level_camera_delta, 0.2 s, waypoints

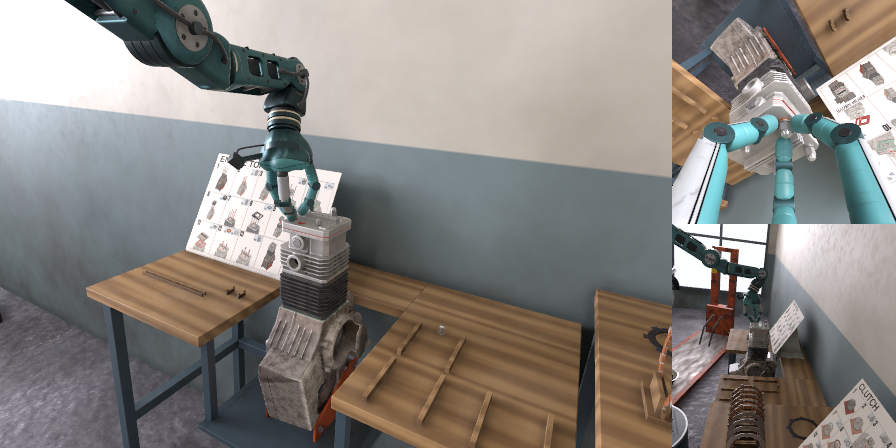R -72 240 792, 11 98 18, 10 -19 98, 16, tips 0 -16 153, 14 8 153, -14 8 152. Base. Camera 485, 1 32 95, 100 -4 0

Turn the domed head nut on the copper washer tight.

R500500500490456495501t500500500i500500500m500500500 B500500500
